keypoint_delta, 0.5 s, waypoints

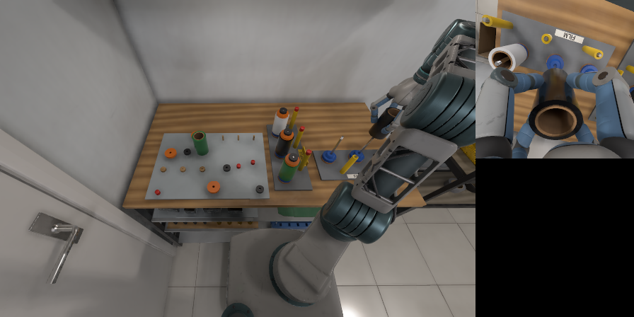R 516 460 473, 0 100 0, -88 0 47, 52, tips 0 -35 157, 36 0 157, 0 36 157, -34 0 158. Base. Head 2 55. Camera 686, 0 82 57, 100 0 0

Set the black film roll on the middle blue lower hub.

R499584501487500507513500493t500512496i481500493m500481493r519500493 B500500500
